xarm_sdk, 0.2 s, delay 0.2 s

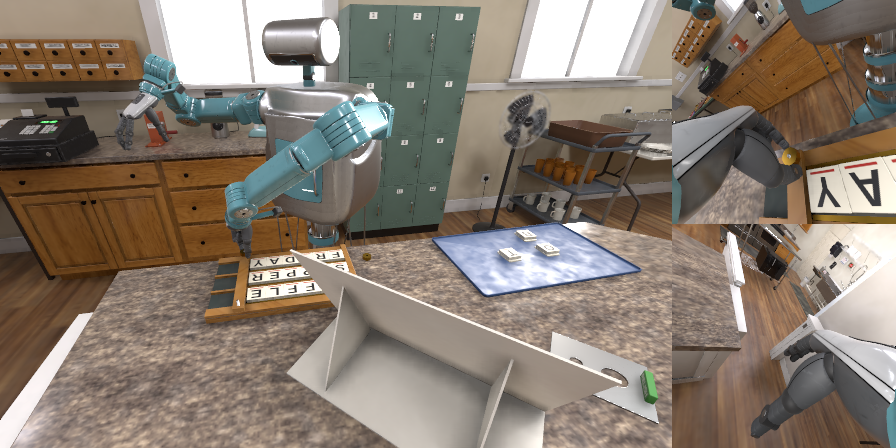R 421 -342 314, 0 0 -100, 100 0 0, 96, tips 15 -12 123, 21 106 124, 4 106 125. L 409 32 54, 0 1 -100, 34 94 1, 17, tips 16 -24 124, 15 -69 125, 6 -44 65. Base. Camera 864 675 542, -72 -51 -48, -57 82 -1
right.set_servo_cartesian([420.8, -341.7, 314.4, 179.8, 0.0, 90.1])
right.set_gripper_position(850)
right.move_thumb(15.0, -12.0, 123.1)
right.move_index(21.2, 105.6, 124.3)
right.move_middle(4.1, 106.3, 125.3)
left.set_servo_cartesian([409.3, 31.6, 54.3, 179.5, -0.1, 160.0])
left.set_gripper_position(154)
left.move_thumb(15.7, -24.0, 124.2)
left.move_index(15.2, -68.9, 125.4)
left.move_middle(6.4, -43.9, 65.4)
base.move(0.0, 0.0, 0.0)

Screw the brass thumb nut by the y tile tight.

right.set_servo_cartesian([420.7, -342.3, 314.3, 179.9, 0.0, 90.0])
left.set_servo_cartesian([409.3, 31.5, 54.9, 180.0, -0.2, 179.6])
left.set_gripper_position(158)
left.move_thumb(15.9, -23.2, 124.2)
left.move_index(15.1, -69.7, 125.3)
left.move_middle(6.4, -43.7, 73.4)
base.move(-0.1, 0.0, 0.0)
